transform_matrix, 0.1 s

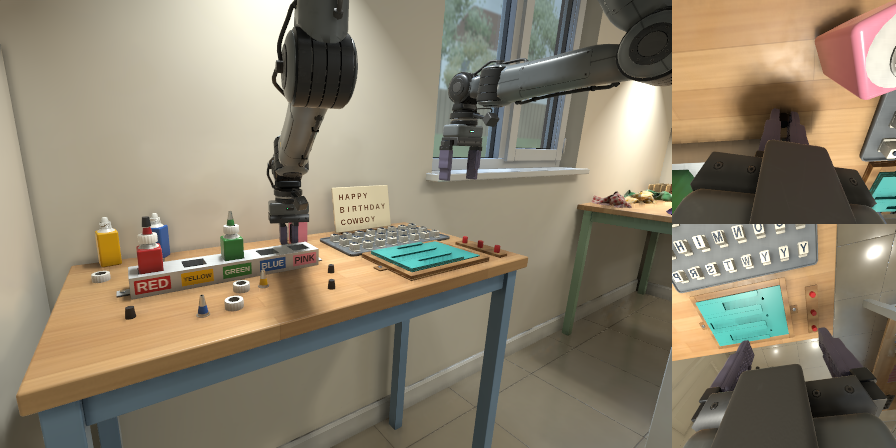R 219 -250 205, 0 0 -100, 0 -100 0, 94. L 402 144 15, 0 0 -100, -27 -96 0, 14. Base. Camera -357 476 269, 83 -51 -22, -52 -85 2
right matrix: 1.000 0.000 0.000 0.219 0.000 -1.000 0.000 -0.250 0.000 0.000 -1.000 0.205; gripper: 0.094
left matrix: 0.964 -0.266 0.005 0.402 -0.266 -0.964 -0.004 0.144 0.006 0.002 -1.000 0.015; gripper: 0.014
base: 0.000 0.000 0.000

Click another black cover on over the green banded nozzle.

left matrix: 0.967 -0.253 0.001 0.402 -0.253 -0.967 0.004 0.144 0.000 -0.004 -1.000 0.031; gripper: 0.008
